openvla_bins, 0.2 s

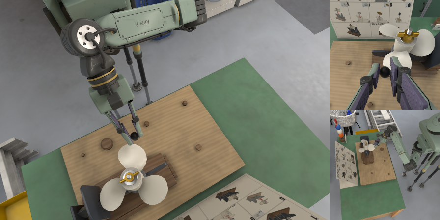R -84 59 496, 32 82 48, -87 45 -19, 20. Base. Camera 736, -2 -42 -91

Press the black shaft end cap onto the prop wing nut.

126 152 100 129 129 133 0 128 128 128
